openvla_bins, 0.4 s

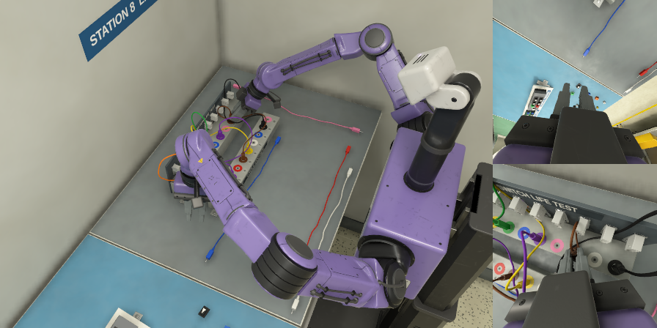R -42 -167 1538, -57 57 60, -9 -76 64, 11. L -126 126 1095, -8 76 65, 100 10 1, 21. Base. Camera 1149, 0 -65 -76

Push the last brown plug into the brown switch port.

128 128 128 128 128 128 56 128 128 128 128 128 128 56 128 128 128
